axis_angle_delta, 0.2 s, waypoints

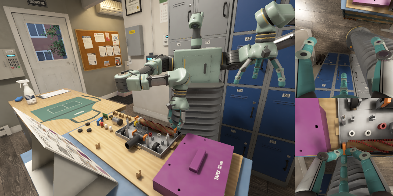R 408 -99 75, 21 -6 -98, -82 -55 -14, 5, tips 0 -10 147, 10 6 147, -8 5 146. L 344 226 287, 0 0 -100, 21 -98 0, 142, tips 0 82 147, 71 -41 147, -71 -41 147. Base. Camera 1006 -72 445, -91 -25 -34, -24 97 -7

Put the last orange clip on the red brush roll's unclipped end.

right position: 0.0 0.0 -0.2; rotation: 0.83 -0.56 -0.02 0.1; gripper: 1.0; thumb: 0.0 -0.3 0.0; index: 0.3 0.2 0.0; middle: -0.3 0.2 0.0
left position: 0.0 -0.1 0.0; rotation: 0.28 -0.03 -0.96 0.5
base: 0.0 0.0 0.0
